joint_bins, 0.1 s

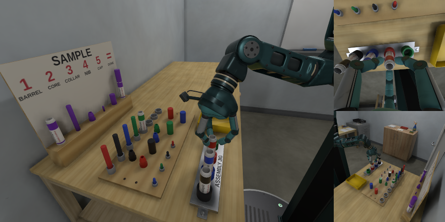R joints -23 -15 124 21 -74 148, 314 138 95, 2 0 -100, -57 -82 -1, 31, tips 0 -24 152, 21 12 152, -20 12 152. Torso joints 805. Base. Camera 289 520 406, 35 -79 -50, -93 -36 -6

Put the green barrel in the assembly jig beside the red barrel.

128 131 138 127 115 133 41 128 134 126 122 124 125 134 124 125 128 128 128 128
